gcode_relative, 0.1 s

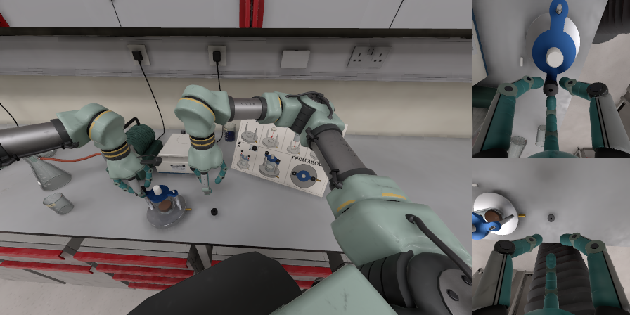R 429 -91 179, 0 0 -100, -81 -59 0, 34, tips 0 -25 147, 22 12 147, -22 12 147. L 533 119 137, 0 0 -100, -98 -21 0, 31, tips 0 24 146, 20 -11 146, -20 -11 146. Base. Head -24 40. Camera 105 -35 552, 70 -31 -65, -41 -91 0

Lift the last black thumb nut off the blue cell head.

T1 G91 G1 X0.0 Y0.0 Z0.0 A0.0 B0.0 C0.0 S34.1
T2 G91 G1 X0.3 Y-0.2 Z-0.4 A0.0 B0.0 C-2.2 S23.6
T2 M100 (thumb) 0.0 -2.3 0.0
T2 M100 (index) -1.9 1.1 0.1
T2 M100 (middle) 1.9 1.1 0.1
